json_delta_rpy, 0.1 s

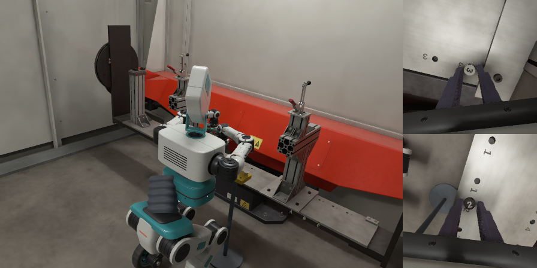R 472 134 45, 0 0 -100, 98 20 0, 30. L 632 348 45, 0 0 -100, -41 91 0, 30. Base. Camera -952 -945 1043, 68 61 -41, 69 -72 7

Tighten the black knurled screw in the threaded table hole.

{"right": {"position": {"x": -0.2, "y": 0.0, "z": -0.4}, "rotation": {"roll": 0.0, "pitch": 0.0, "yaw": 12.8}}, "left": {"position": {"x": 0.1, "y": 0.2, "z": -0.8}, "rotation": {"roll": 0.0, "pitch": 0.0, "yaw": 12.9}}}
